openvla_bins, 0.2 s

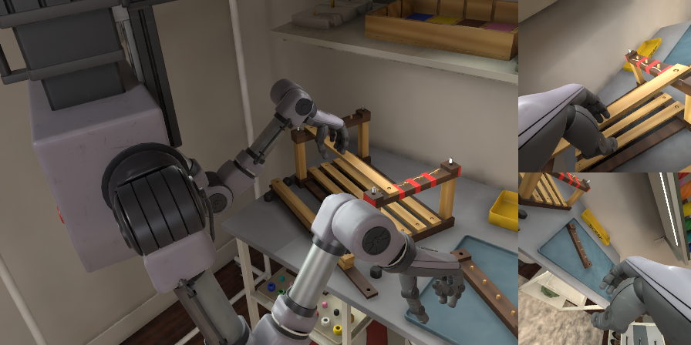R 293 224 807, 31 92 23, 82 -38 43, 42, tips 15 18 124, 23 75 126, 5 75 126, -11 40 66, -27 38 59. L 206 -58 1340, 17 86 48, -90 33 -27, 35, tips 15 -21 124, 23 -71 126, 5 -72 125, -13 -72 122, -33 -73 110. Base. Camera 924, -11 -84 -54

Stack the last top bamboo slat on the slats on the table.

128 128 128 128 128 128 112 128 128 128 128 128 128 128 128 128 128 128 128 128 128 128 149 120 135 126 128 128 94 128 128 128 128 128 128 128 128 128 128 128 128 128 128 128 128 128 128
